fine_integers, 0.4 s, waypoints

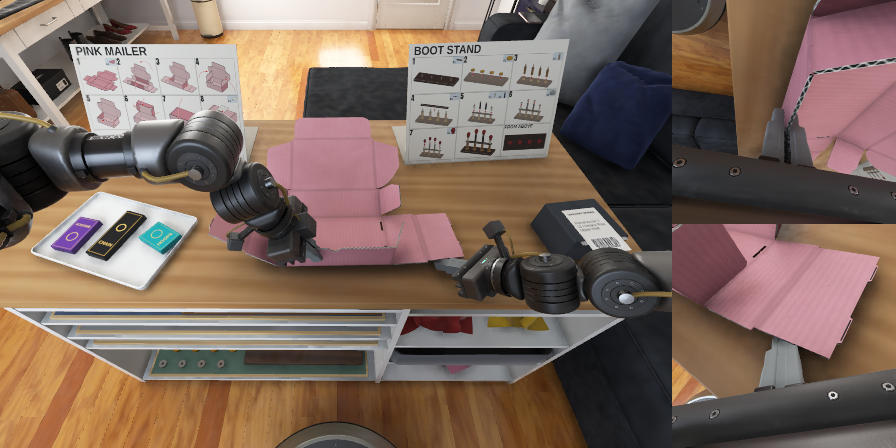R 486 -224 16, 58 50 -65, 65 -76 0, 0. L 472 39 77, 11 -43 -90, 99 2 12, 3. Base. Head 0 50. Camera 128 0 578, 64 0 -77, 0 -100 0
48630,-22405,1648,-24479,-9054,-11312,0,47188,3929,7664,19364,19150,-3198,275,0,0,0,-10,8739

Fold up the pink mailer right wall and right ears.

48709,-19565,4076,-24468,-9041,-11346,0,46008,3892,4791,19156,18077,-1497,0,7,0,2,-10,8739
